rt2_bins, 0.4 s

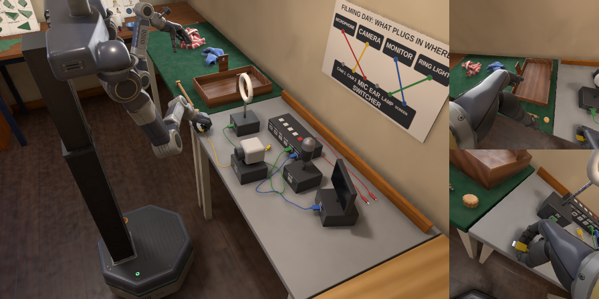R 426 99 16, 0 10 -99, 100 4 0, 22, tips 15 29 124, 23 65 125, 6 66 125, -10 40 66, -21 39 59. L 441 331 361, 24 -35 -91, -82 -57 0, 96, tips 15 12 123, 21 -106 124, 4 -106 125, -13 -107 122, -28 -104 102. Base. Camera 23 -1111 1011, 30 68 -67, 91 -41 -1

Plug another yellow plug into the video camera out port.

0 128 128 124 127 128 128 197 128 128 128 128 128 128 128 128 128 128 128 128 128 128 128 128 128 128 128 128 128 0 128 128 128 128 128 128 128 128 128 128 128 128 128 128 128 128 128 128
